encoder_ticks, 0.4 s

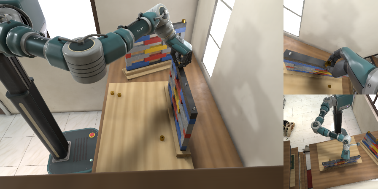R joints 89 40 -88 86 54 -79 73, 675 -187 296, 1 0 -100, 91 -40 1, 6, tips 15 37 123, 22 65 126, 6 50 121, -10 43 56, -22 42 51. Torso joints 766. Base. Camera 417 -796 743, 11 71 -70, 99 -17 -2
3065,2506,1047,3030,2660,1146,2876,6,15,37,123,22,65,126,6,50,121,-10,43,56,-22,42,51,766,0,0,2048

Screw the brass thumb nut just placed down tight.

3074,2502,1053,3028,2669,1137,2869,9,15,35,123,22,66,126,6,51,121,-10,43,56,-22,41,51,766,0,0,2048
